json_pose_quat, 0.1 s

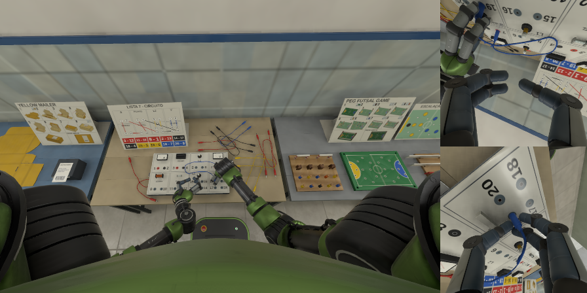R 387 30 59, -19 35 -92, -87 37 32, 2, tips 0 -9 143, 12 17 146, -12 3 142. L 359 142 155, 88 -27 -40, 18 95 -24, 15, tips 0 16 129, 12 -16 130, -12 -15 130. Base. Head 0 62. Camera 96 1 1004, 47 0 -88, 0 -100 0
{"right": {"position": [0.387, 0.030, 0.059], "rotation": [0.013, -0.524, 0.827, 0.201], "gripper": 0.002, "thumb": [0.000, -0.009, 0.143], "index": [0.012, 0.017, 0.146], "middle": [-0.012, 0.003, 0.142]}, "left": {"position": [0.359, 0.142, 0.155], "rotation": [0.527, 0.012, 0.836, -0.152], "gripper": 0.015, "thumb": [0.000, 0.016, 0.129], "index": [0.012, -0.016, 0.130], "middle": [-0.012, -0.015, 0.130]}, "base": [0.000, 0.000, 0.000], "head": [0.000, 1.082]}

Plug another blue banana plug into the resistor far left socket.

{"right": {"position": [0.386, 0.030, 0.063], "rotation": [0.014, -0.524, 0.827, 0.201], "gripper": 0.016, "thumb": [0.000, -0.017, 0.145], "index": [0.012, 0.019, 0.146], "middle": [-0.012, 0.015, 0.145]}, "left": {"position": [0.359, 0.142, 0.156], "index": [0.012, -0.015, 0.130]}}
